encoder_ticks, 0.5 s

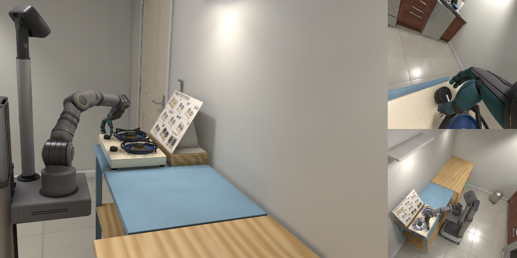R joints -73 46 -41 64 67 78 -91, 316 474 97, 0 0 -100, -50 86 0, 49, tips 12 8 105, 18 70 106, 3 70 106. Torso joints 487. Base. Camera 44 -1400 605, 37 90 -24, 93 -37 7
1215,2572,1579,2774,2808,2938,1007,49,12,8,105,18,70,106,3,70,106,487,0,0,2048

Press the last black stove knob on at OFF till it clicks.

1205,2574,1548,2755,2822,2965,1022,50,12,8,105,18,70,106,3,71,106,488,0,0,2048
